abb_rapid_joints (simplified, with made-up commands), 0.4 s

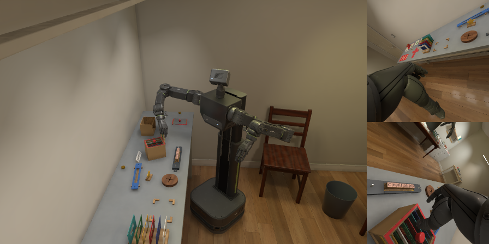R joints 100 72 -103 122 105 -48 -46, 443 -198 1043, 25 -1 -97, 10 100 1, 30, tips 12 10 105, 13 69 106, 6 36 62, -8 34 55, -18 33 50. L joints -65 59 94 137 89 -81 17, 302 421 1128, 0 0 -100, -100 0 0, 81, tips 13 10 103, 18 -89 104, 3 -90 105, -11 -90 102, -24 -88 86. Torso joints 765. Base. Camera 1336 1131 2079, -55 -67 -50, -77 64 -2
T_ROB_R: MoveAbsJ [99.7,72.5,-102.8,122.1,105.3,-47.7,-46.0], v10, fine, tool0;
T_ROB_R: g_MoveTo 30.0;
T_ROB_R: Set_thumb [12.2,9.9,104.5];
T_ROB_R: Set_index [12.8,68.6,105.6];
T_ROB_R: Set_middle [5.6,36.4,62.3];
T_ROB_R: Set_ring [-8.0,34.2,55.4];
T_ROB_R: Set_little [-17.6,32.7,49.7];
T_ROB_L: MoveAbsJ [-64.7,59.2,93.5,137.3,89.4,-81.2,16.8], v10, fine, tool0;
T_ROB_L: g_MoveTo 80.6;
T_ROB_L: Set_thumb [12.7,10.3,103.3];
T_ROB_L: Set_index [17.7,-89.0,104.3];
T_ROB_L: Set_middle [3.3,-89.5,105.3];
T_ROB_L: Set_ring [-10.5,-90.1,102.1];
T_ROB_L: Set_little [-23.7,-87.9,85.7];
Set_torso [765.1];
Set_base [0.0,0.0,0.0];

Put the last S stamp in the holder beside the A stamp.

T_ROB_R: MoveAbsJ [99.0,85.6,-102.4,122.5,94.9,-47.0,-35.6], v200, fine, tool0;
T_ROB_R: g_MoveTo 29.9;
T_ROB_R: Set_thumb [12.3,9.5,104.5];
T_ROB_R: Set_index [12.1,68.6,105.5];
T_ROB_R: Set_middle [5.6,36.4,62.4];
T_ROB_R: Set_little [-17.4,32.7,49.8];
T_ROB_L: MoveAbsJ [-64.8,59.3,93.5,137.3,89.3,-81.1,16.8], v10, fine, tool0;
Set_base [-0.1,0.1,0.0];
